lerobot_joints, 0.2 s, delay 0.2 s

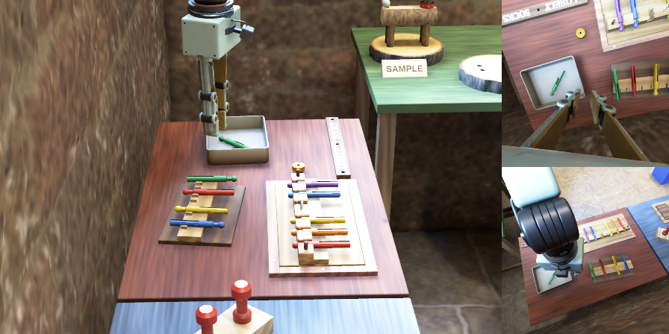R joints -5 61 60 -1 58 27, 1046 87 110, 1 -1 -100, 36 93 -1, 28. Torso joints 150. Camera 957 1703 837, 1 -89 -46, -100 0 -2
{"j1.pos": -5.1, "j2.pos": 61.1, "j3.pos": 60.1, "j4.pos": -0.8, "j5.pos": 58.2, "j6.pos": 26.7, "grip.pos": 16, "t1.pos": 150.5}

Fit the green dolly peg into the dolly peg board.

{"j1.pos": -9.1, "j2.pos": 66.6, "j3.pos": 48.3, "j4.pos": -0.3, "j5.pos": 63.2, "j6.pos": 14.2, "grip.pos": 16, "t1.pos": 150.5}
